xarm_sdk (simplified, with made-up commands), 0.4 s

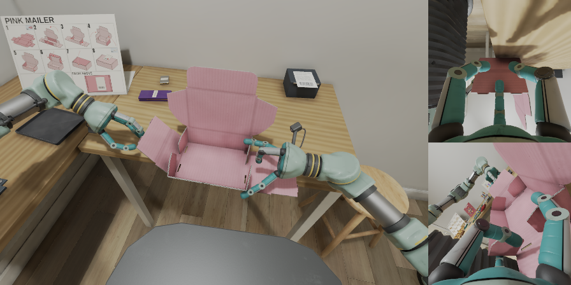R 466 -22 898, 13 99 -3, 16 -6 -99, 122, tips 0 28 102, 58 34 149, -97 56 127. L 502 306 869, -5 -77 -64, 88 27 -38, 38, tips 0 27 146, 24 -14 147, -23 -13 146. Base. Head 8 48. Camera 102 12 1339, 66 9 -75, 14 -99 0
right.set_servo_cartesian([466.0, -22.3, 898.0, -92.0, -9.7, -7.4])
right.set_gripper_position(732)
right.move_thumb(0.0, 28.2, 101.8)
right.move_index(58.1, 34.2, 149.1)
right.move_middle(-97.0, 55.9, 127.2)
left.set_servo_cartesian([502.2, 306.0, 869.3, -149.1, 41.6, 128.5])
left.set_gripper_position(226)
left.move_thumb(0.0, 26.7, 146.2)
left.move_index(23.7, -13.9, 146.7)
left.move_middle(-22.9, -13.4, 146.1)
base.move(0.0, 0.0, 0.0)
head.move(8.0, 48.1)

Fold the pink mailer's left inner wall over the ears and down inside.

right.set_servo_cartesian([466.3, -22.6, 893.4, -92.0, -8.1, -7.3])
right.set_gripper_position(768)
right.move_index(60.4, 45.5, 144.9)
right.move_middle(-97.7, 56.3, 126.4)
left.set_servo_cartesian([496.6, 236.0, 890.5, -144.3, 45.5, 131.7])
left.set_gripper_position(228)
left.move_thumb(0.0, 27.0, 146.3)
left.move_index(23.9, -13.5, 146.2)
left.move_middle(-23.1, -13.7, 146.2)
base.move(-0.1, 0.1, 0.0)
